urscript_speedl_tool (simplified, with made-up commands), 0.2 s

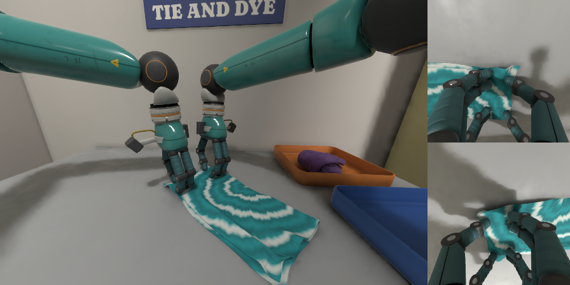R -11 189 362, -6 99 -9, 64 -3 -77, 29, tips 0 -23 145, 12 23 146, -12 23 147. L -85 190 299, 7 100 4, -64 2 77, 21, tips 0 19 144, 12 -19 145, -12 -19 146. Base. Head 6 17. Camera 207, 0 29 96, 100 0 0

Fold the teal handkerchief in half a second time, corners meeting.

right: speedl(in_tool([-0.002, 0.000, -0.002, 0.00, 0.00, 0.00]), a=5)
right: rq_move(214)
right: set_thumb([0.000, 0.015, 0.000])
right: set_index([0.000, -0.011, 0.002])
right: set_middle([0.000, -0.015, 0.000])
left: speedl(in_tool([-0.001, 0.001, -0.002, 0.00, 0.00, 0.00]), a=5)
left: rq_move(246)
left: set_thumb([0.000, -0.048, -0.019])
left: set_index([0.000, 0.044, -0.011])
left: set_middle([0.000, 0.036, -0.012])
set_base([0.000, 0.000, 0.00])
set_head([0.00, 0.00])
